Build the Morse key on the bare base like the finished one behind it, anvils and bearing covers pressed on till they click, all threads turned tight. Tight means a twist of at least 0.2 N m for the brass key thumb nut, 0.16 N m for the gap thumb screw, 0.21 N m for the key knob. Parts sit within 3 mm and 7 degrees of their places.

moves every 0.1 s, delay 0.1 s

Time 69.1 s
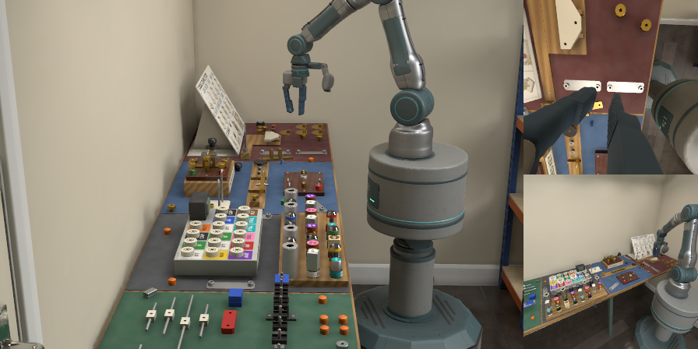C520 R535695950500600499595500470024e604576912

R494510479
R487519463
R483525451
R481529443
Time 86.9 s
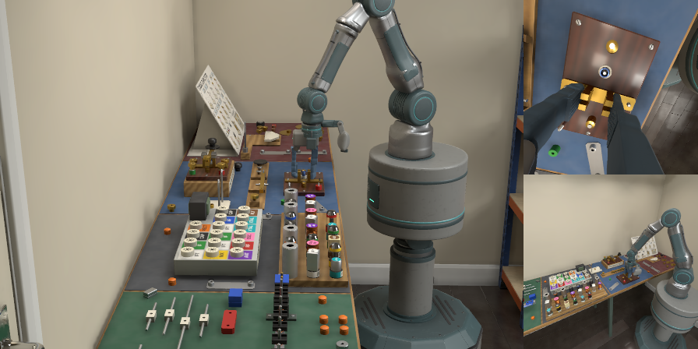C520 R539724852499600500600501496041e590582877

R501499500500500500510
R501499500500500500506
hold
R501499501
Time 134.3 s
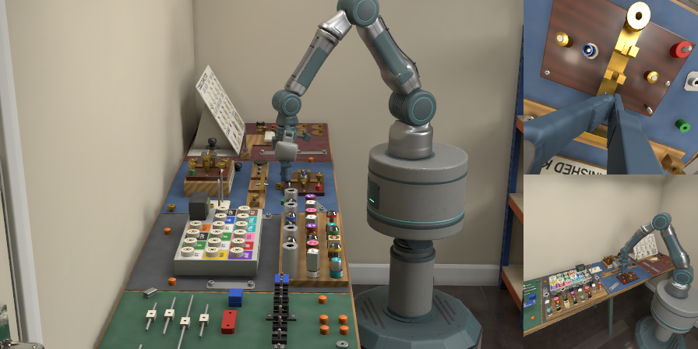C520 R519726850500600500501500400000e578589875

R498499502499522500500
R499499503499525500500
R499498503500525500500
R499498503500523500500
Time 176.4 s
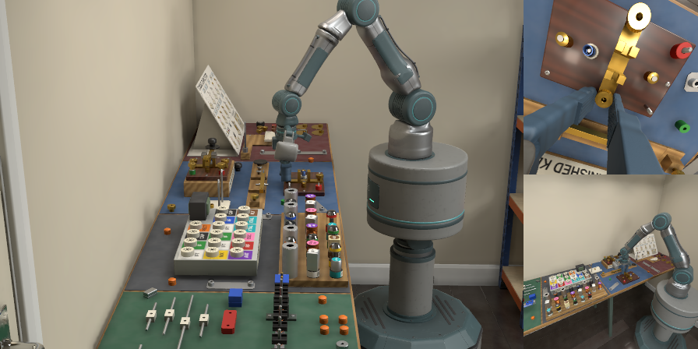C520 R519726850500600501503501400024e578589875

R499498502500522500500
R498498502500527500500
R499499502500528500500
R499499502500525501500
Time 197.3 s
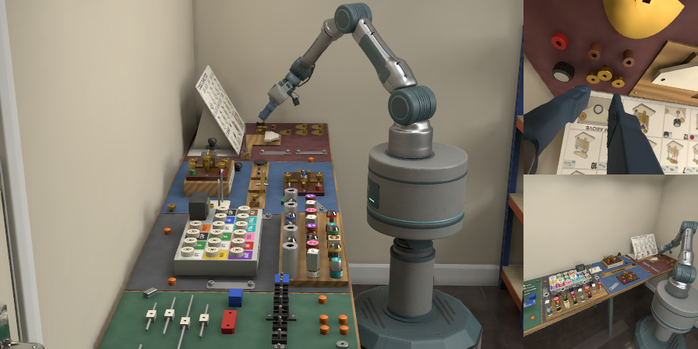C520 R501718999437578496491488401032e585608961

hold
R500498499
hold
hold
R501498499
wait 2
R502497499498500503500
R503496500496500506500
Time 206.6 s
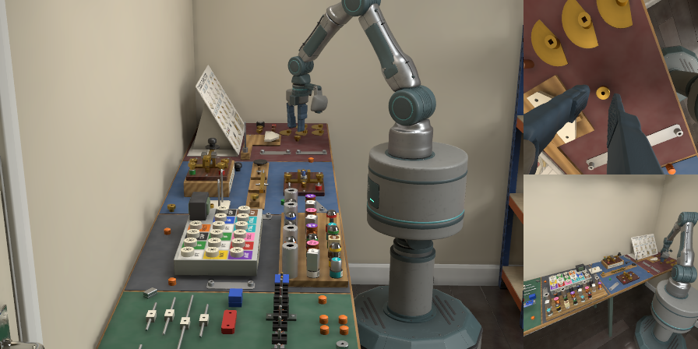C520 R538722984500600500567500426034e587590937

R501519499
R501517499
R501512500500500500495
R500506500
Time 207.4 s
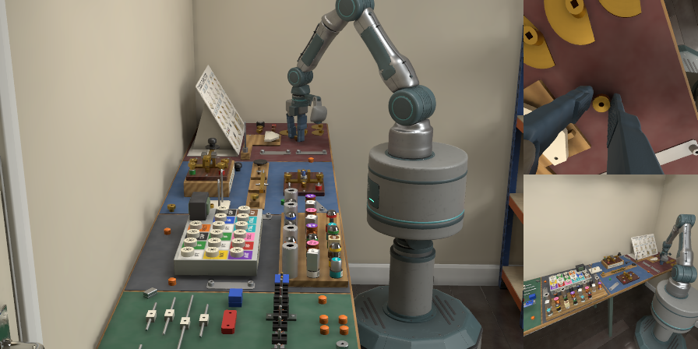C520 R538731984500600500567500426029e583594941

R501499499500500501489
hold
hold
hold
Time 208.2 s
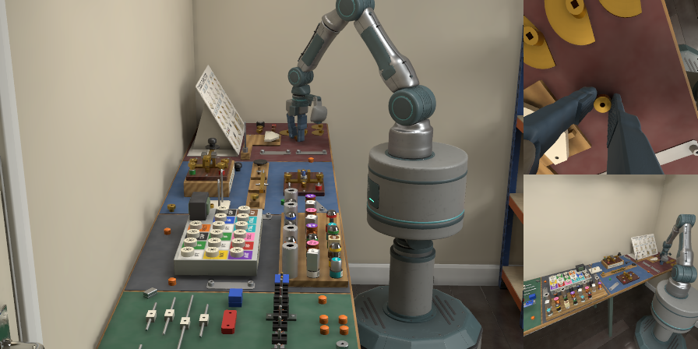C520 R538731984499600500567500426023e584594941

R501476499
R501457500
R502444499
R502435497
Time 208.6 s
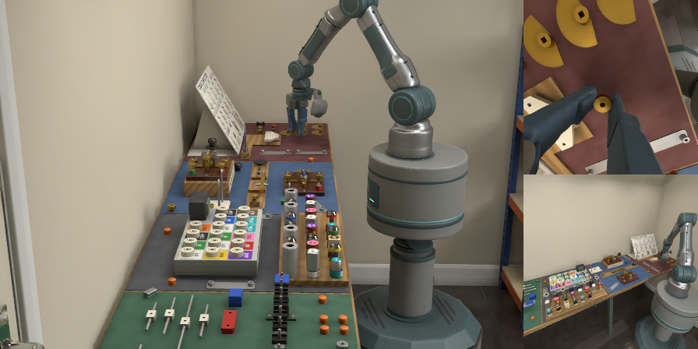C520 R538719984499600500567500426023e590587934

R501435492
R502444477500499499500
R504456459
R505475443500499500500
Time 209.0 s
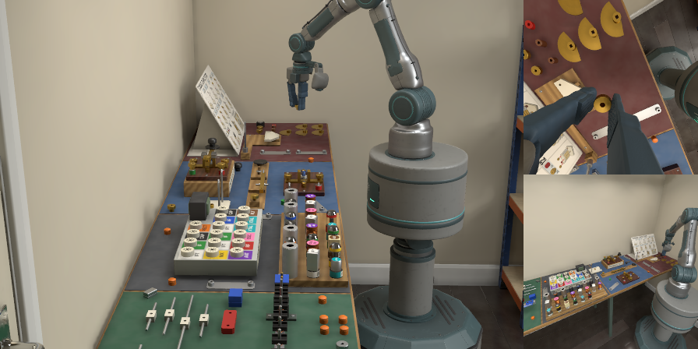C520 R538694978500600500568500426023e601579921

R505491436499499500500
R505502433499499500500
R505505432499499500500
R506505431499498500500
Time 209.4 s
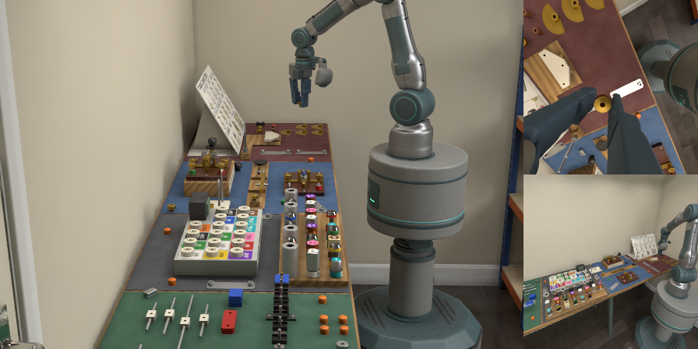C520 R540691955500600501569501427023e608575911

R506504432
R506504432498499500500
R506504432498499500500
R506504432
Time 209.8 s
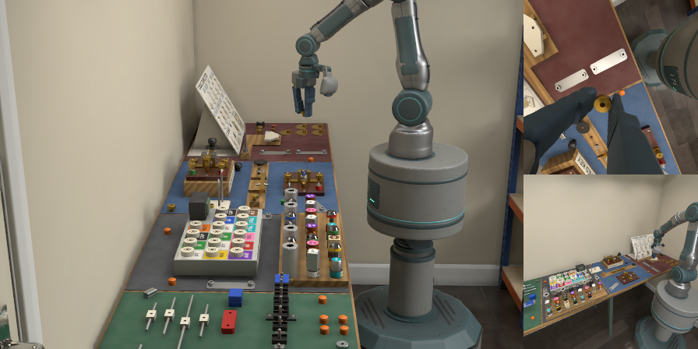C520 R541693924500600501570501429023e617573900

R506504432498499500500
R506505432498498500500
R505504432
R505504432
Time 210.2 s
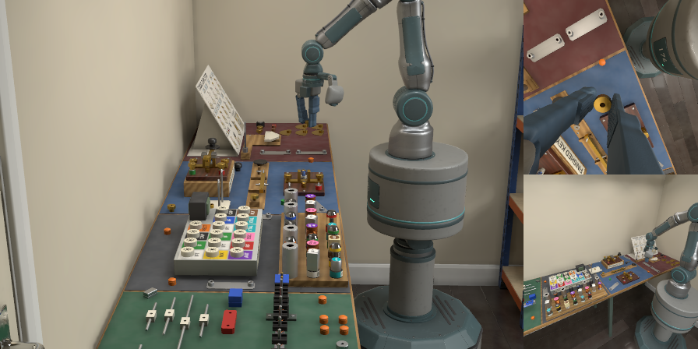C520 R543694899500600501571501430023e620573898

R505504431498499500500
R506504431
R506504432498499500500
R506504432498498500500
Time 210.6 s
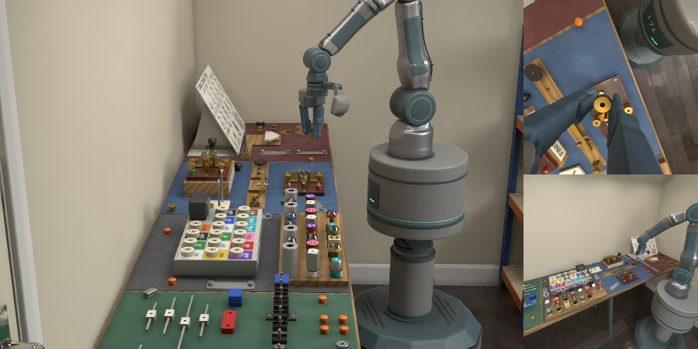C520 R545696867500600501572501431023e615573892

R505506433
R505516436
R505527443
R504538460499499500500
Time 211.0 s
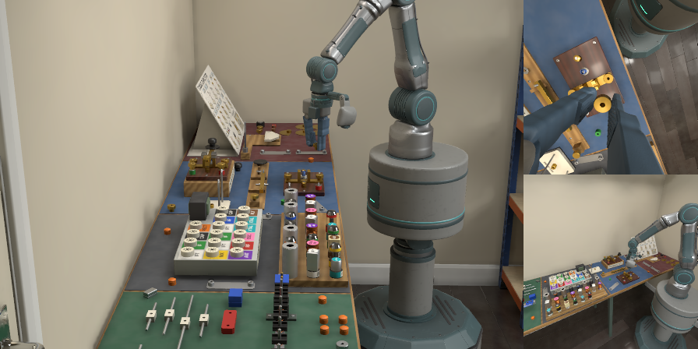C520 R546700844500600501573501432023e609575884

R502543477
R501537491
R501525498
R501511501
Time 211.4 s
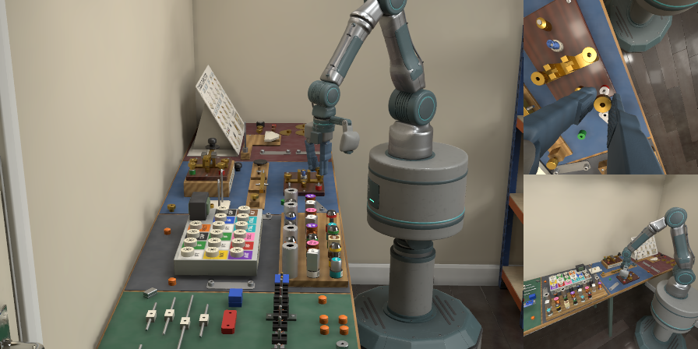C520 R547717832500600501574501432023e597581871

hold
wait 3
R500499502
hold
hold
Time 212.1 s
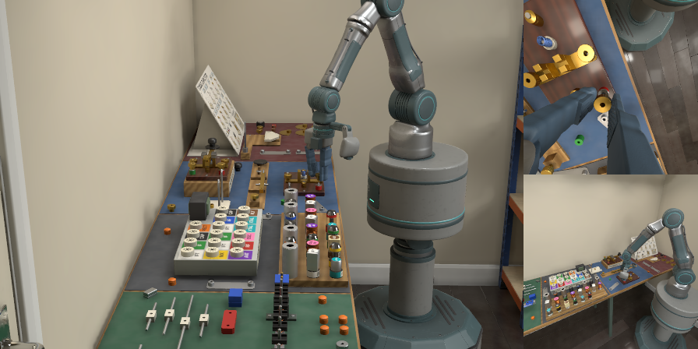C520 R547719832500600501574500432023e596582870

R501499501
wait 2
R501500501
R500502501499500500500
R500504501
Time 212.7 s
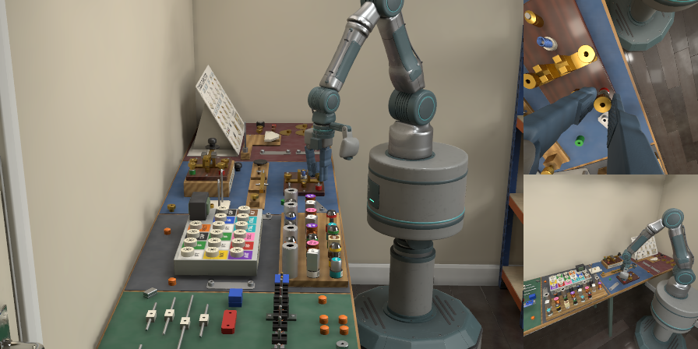C520 R547719832500600500574500432023e596582870

R501505502
R501504501
R501502501
R501501501
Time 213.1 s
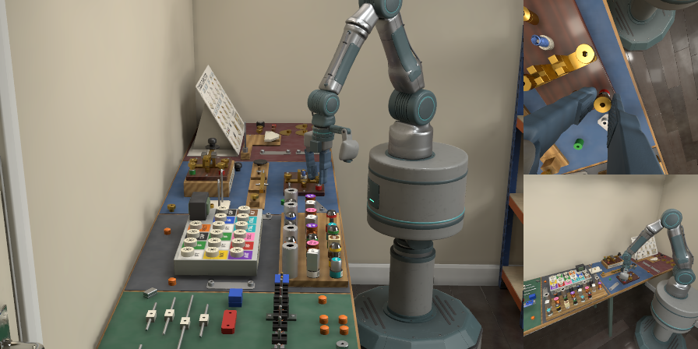C520 R547722832500600500574500432023e594583869

R501501501
R501501501
hold
hold
R500501500500512500500
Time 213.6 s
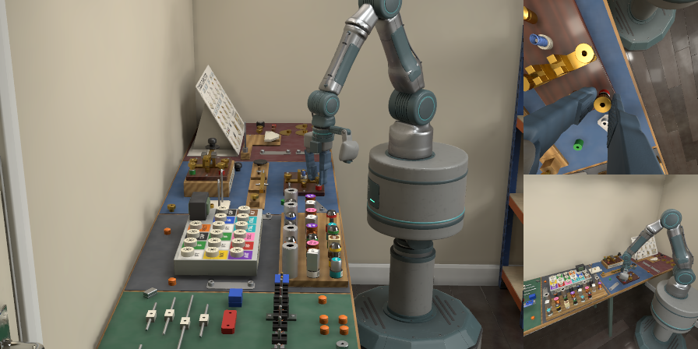C520 R547722832500600500574500432023e594583869

R499501499500524500500
R499501499500529500500
R499501499500528500510
R499501500500518500500
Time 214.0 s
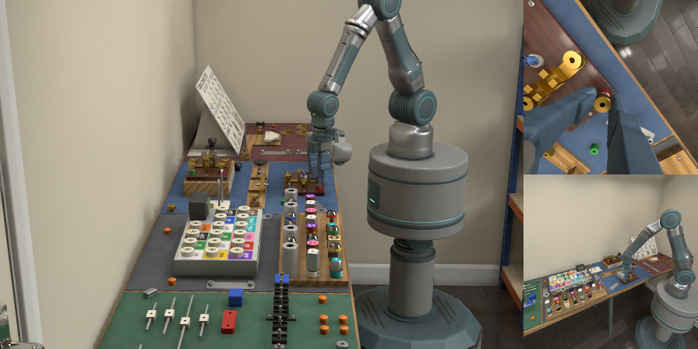C520 R546722831500600500544500410023e593583869

R500501501
R499499504
R497498506
R491498504499500500492
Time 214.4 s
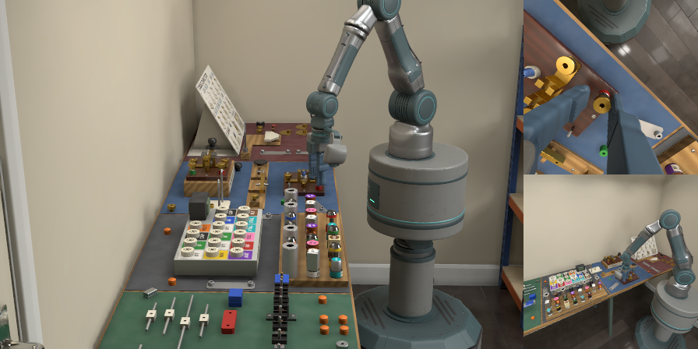C520 R546723831500600500539500408034e593583869

R487498500
R491498494500500501500
R502498491
R516498496
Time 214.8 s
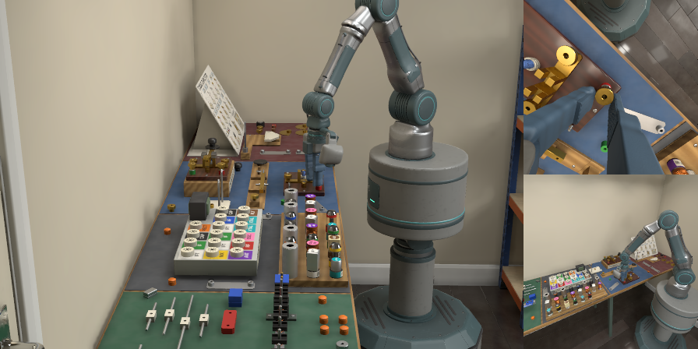C520 R543723829500600499539499408026e591584868

R525499506
R518499513
R504498514
R486499505
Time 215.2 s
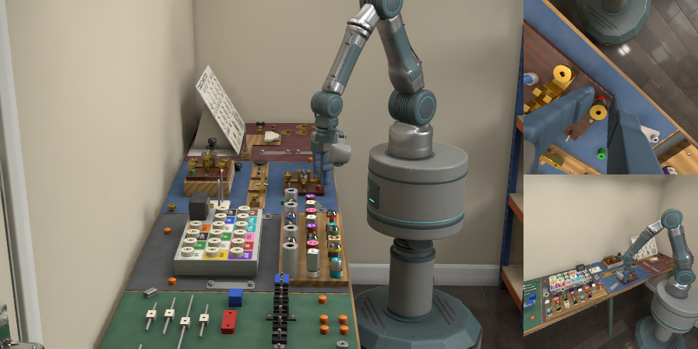C520 R549723833499600499539500408026e595582870

R475499496
R481499490
R498498489
R517498496
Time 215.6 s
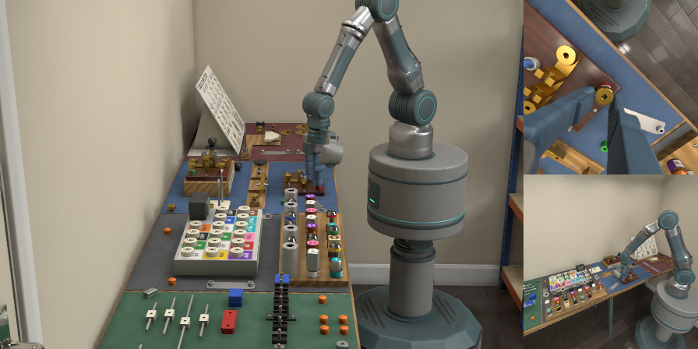C520 R543723829500600500539500408028e591584867

R526499506
R518499513
R503499514
R486499505
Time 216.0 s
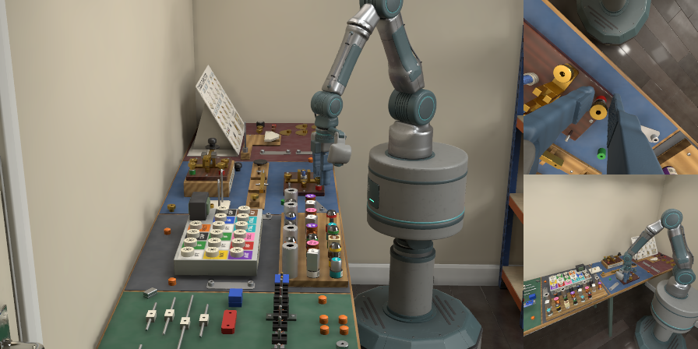C520 R549723833499600499539500408026e595582870

R476499496
R482499490
R498499489
R516498496
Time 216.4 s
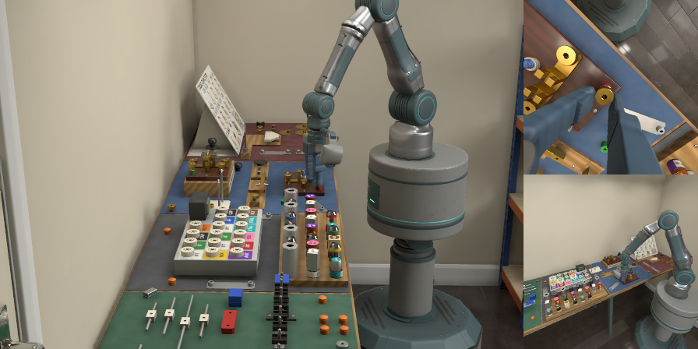C520 R543723829500600500539500408028e591584867

R525499505
R519499513
R504499514
R486499505
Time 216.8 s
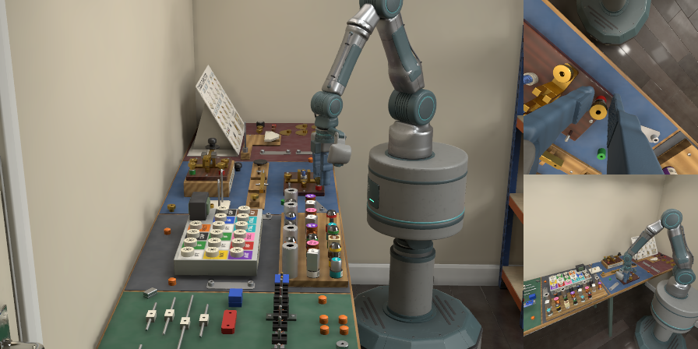C520 R549723833499600499539500408026e595582869

R475499496
R482499490
R499499489
R517498496
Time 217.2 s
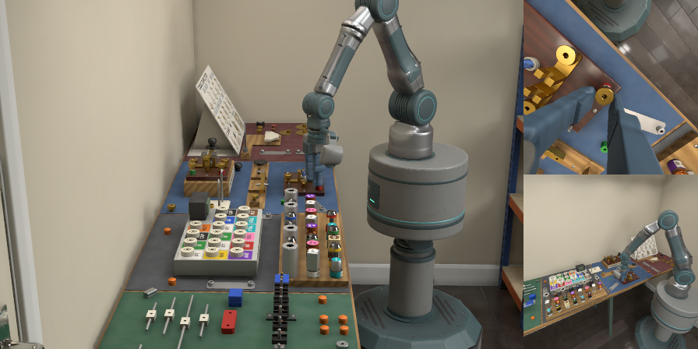C520 R543723829500600500539500408028e591584867

R525499505
R518499513
R503499514
R486499505
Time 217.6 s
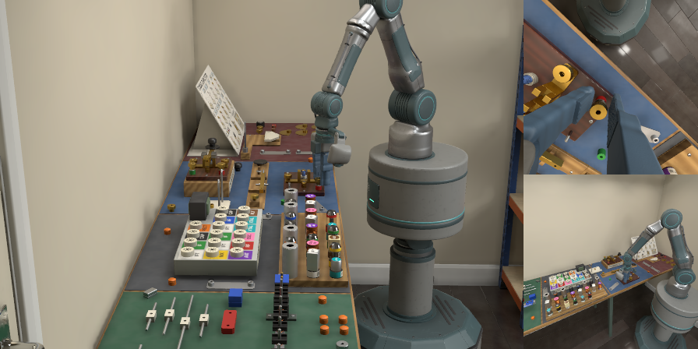C520 R549723833499600499539500408026e595582869

R475499496
R482499490
R499499489
R517498496
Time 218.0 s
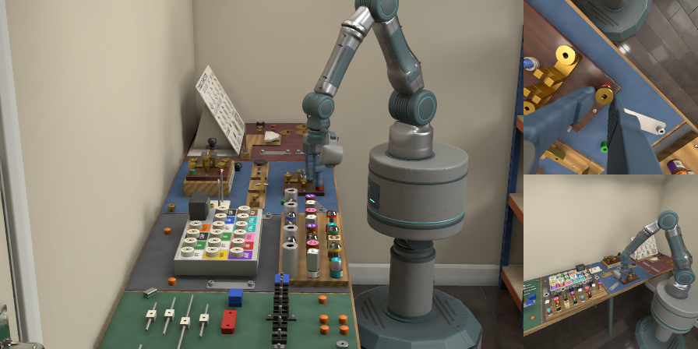C520 R543723829500600500539500408028e591585867

R525499505
R518499513
R503499514
R486499505
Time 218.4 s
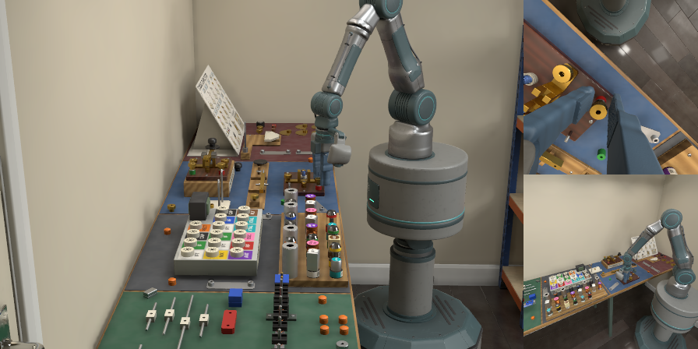C520 R549723832499600500539500408026e595583869

R475499497
R478499497
R489499502
hold
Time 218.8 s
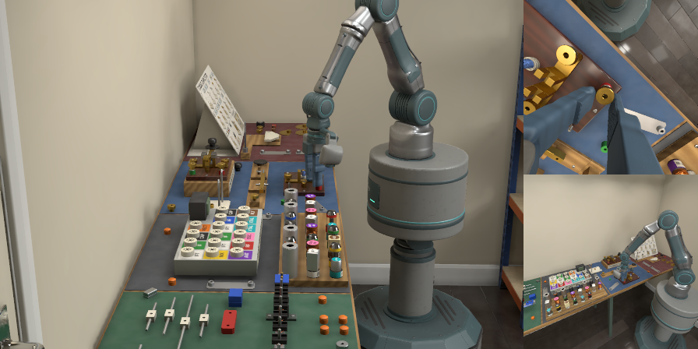C520 R542723830500600499539499408026e591584868

hold
R502499499
R508499493
R518499497
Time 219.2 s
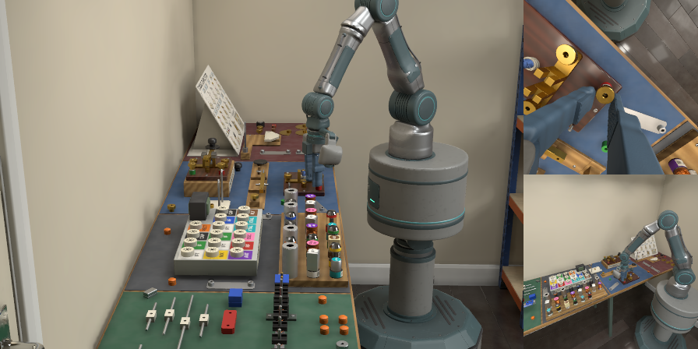C520 R543723829500600499539500408027e591585867

R525499506
R518499513
R504499514
R486499505
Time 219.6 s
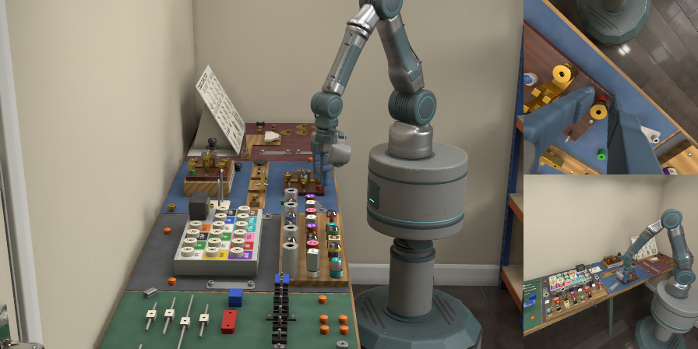C520 R549723832499600500539500408026e595583869

R475500496
R481499490
R499499489
R517499496
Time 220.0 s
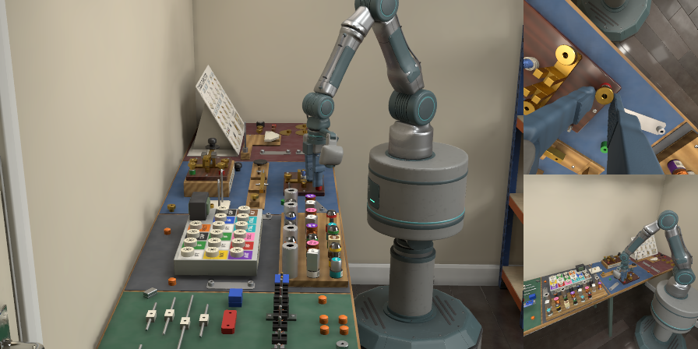C520 R543723829500600500539500408028e591585867

R526499506
R518499513
R503499514
R486499505
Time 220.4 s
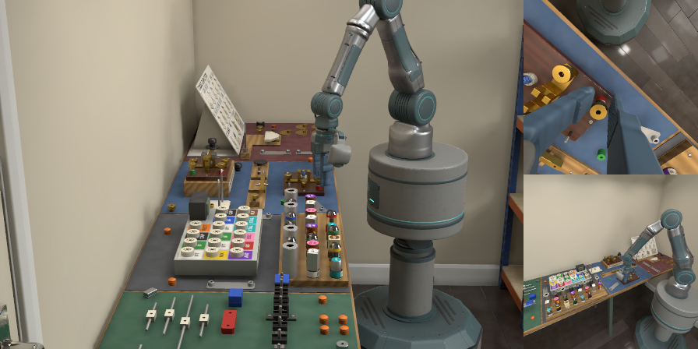C520 R549723833499600499539500408026e594583869

R476499496
R482499490
R498499489
R516499496
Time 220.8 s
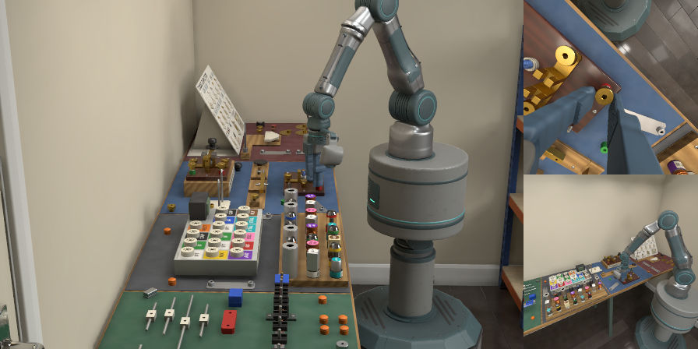C520 R543723829500600500539500408028e591585867

R525499505
R518499513
R504499514
R486499505
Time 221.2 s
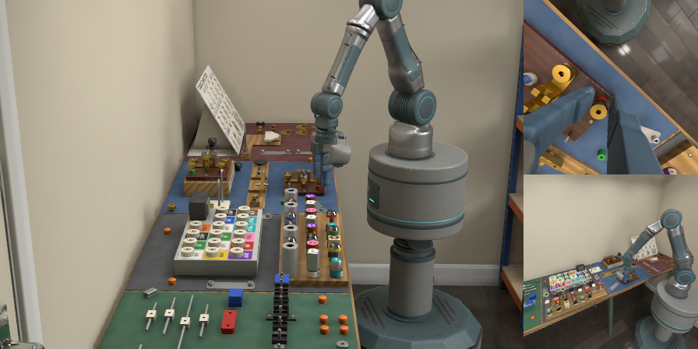C520 R549723832499600500539500408026e594583869

R476499496
R480499489
R495499488
R516499496
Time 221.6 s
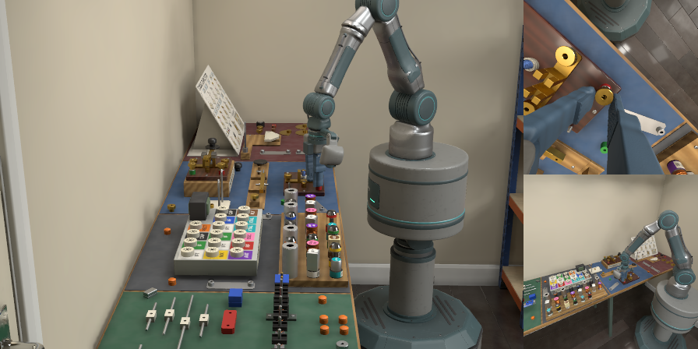C520 R543723829500600500539500408026e591585867

R526498505
R519498513
R505499515
R488499506
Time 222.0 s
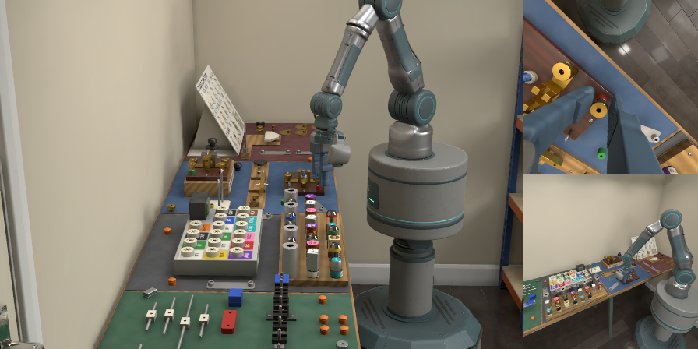C520 R549723832499600499539500408026e594583869

R476499496
R480499489
R495499487
R516500496
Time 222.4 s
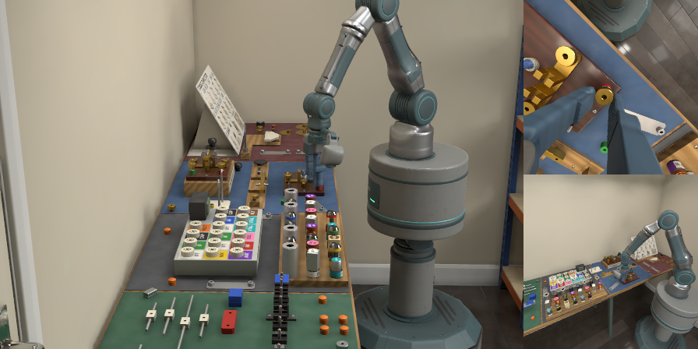C520 R543723829500600500539500408028e591585867

R524499504
R514499507
R498498505500501500470
R492498502
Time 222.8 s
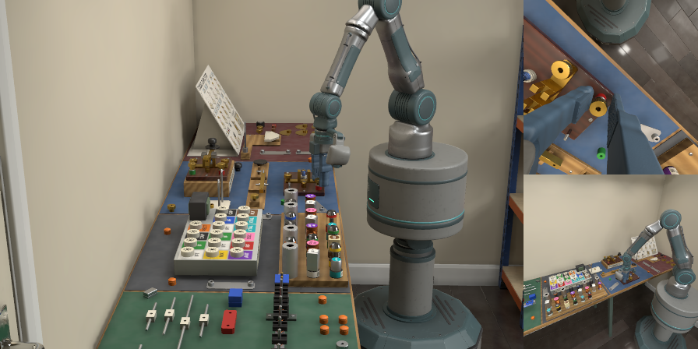C520 R547723831499600500539500408026e593583868

hold
R500499501
hold
R500499500500503500500
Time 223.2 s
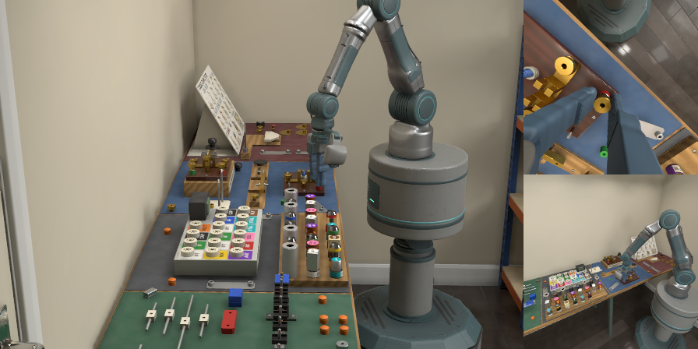C520 R546723831500600500539500408023e593584868

R500499500500507500500
R499499500500515500500
R499499500499522500500
R499499500499526500500
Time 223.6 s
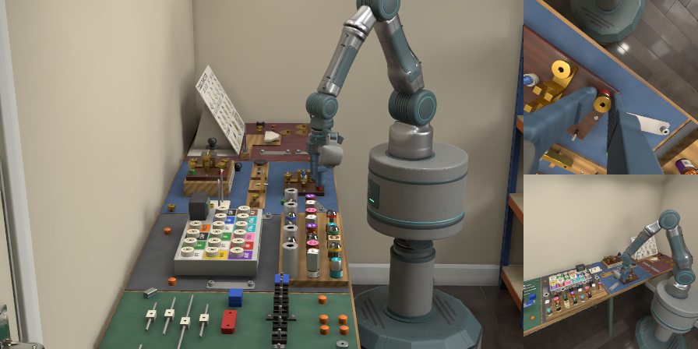C520 R545723831500600500520500402024e592584868

R499499500500527500500
R498499501500524500500
R498499501500521500500
R499499501499518500500
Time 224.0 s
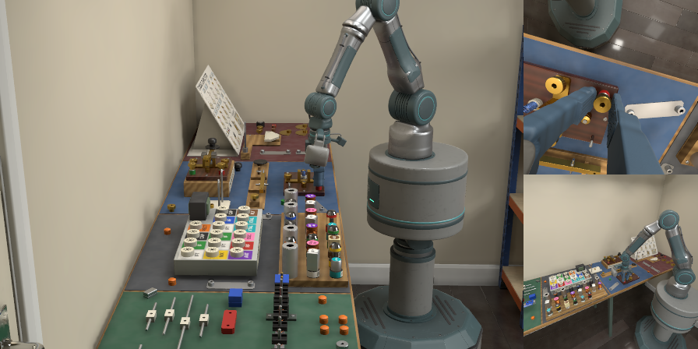C520 R544723831500600500486500401024e592584868

R500499501499515500500
R500499501500509500500
R500499501500504500500
hold
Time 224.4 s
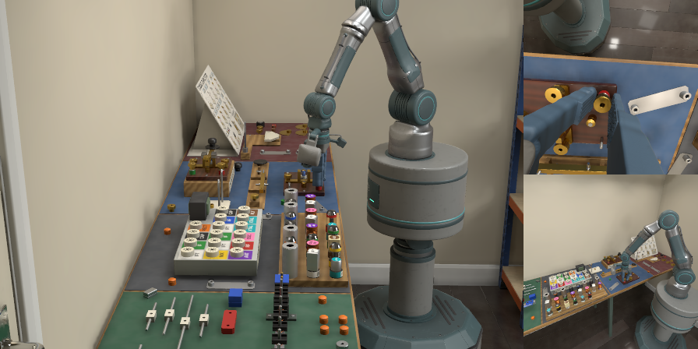C520 R544723831500600500473500404024e591584868

hold
R500498501500508501500
R499498501500514501500
R500499501500511500500
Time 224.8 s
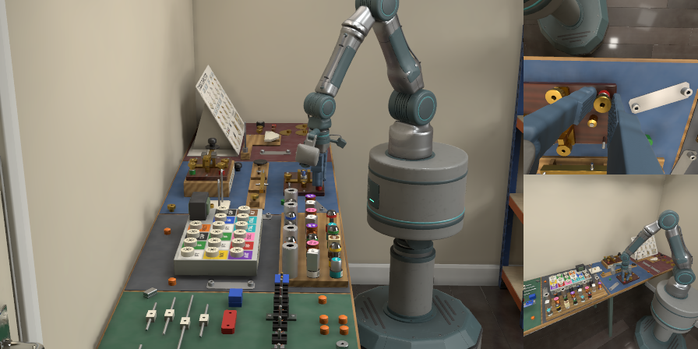C520 R543723831499600500465500406024e591584868

hold
hold
R500499501499509500500
R499499501499515500500
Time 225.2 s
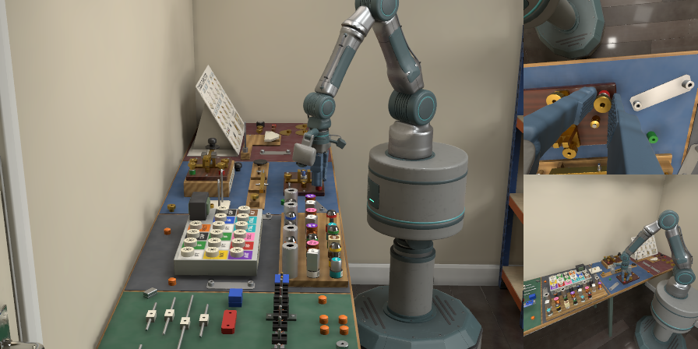C520 R543723831500600500456500410023e591584868

R499499501500512500500
hold
hold
hold
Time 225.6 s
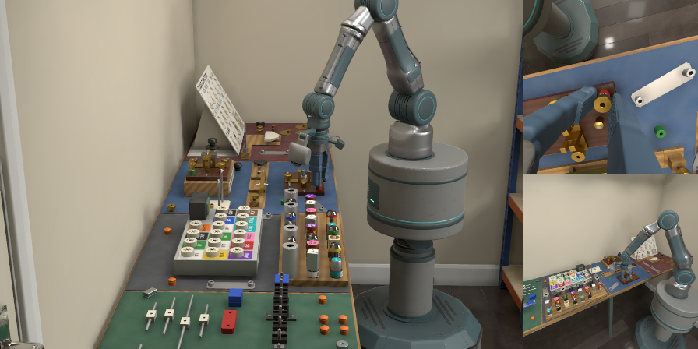C520 R543723832500600501447500415023e591584868

R501498500500498500500
R501498500500495500510
R501498500499495501507
hold
R501499501500500500500
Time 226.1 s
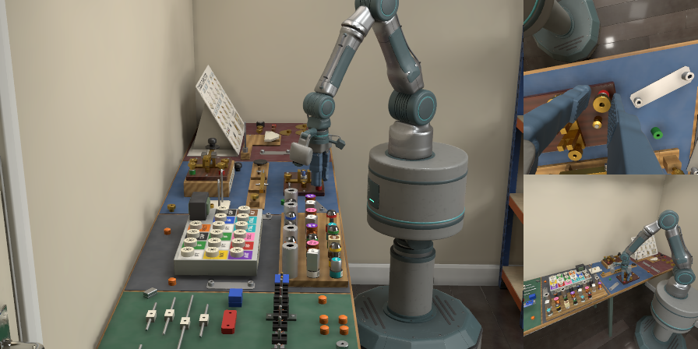C520 R543723831499600500451499413030e591584868

hold
R500499500
R500496500
R500488499500499500500
